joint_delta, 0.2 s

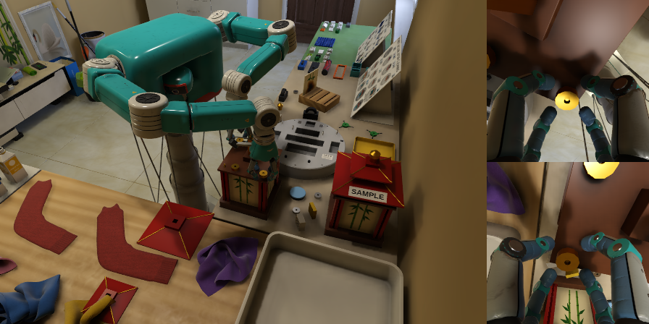R joints 90 33 -81 68 96 -84 -24, 552 -117 197, 1 0 -100, 22 98 0, 43, tips 0 -28 123, 28 0 123, 0 28 123, -28 0 123. L joints 97 20 -82 91 -84 81 1, 389 -34 196, 1 0 -100, 2 -100 0, 42, tips 0 28 123, 28 0 123, 0 -28 123, -28 0 123. Torso joints 445. Base. Camera 967 -697 872, -49 57 -66, 78 63 -2

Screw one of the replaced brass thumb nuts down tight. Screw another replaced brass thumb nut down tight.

R489499519502485491212501t500500500i500500500m500501500r500500500 L507500492498509494788499t500500500i500500499m500500499r500500500 B500500500
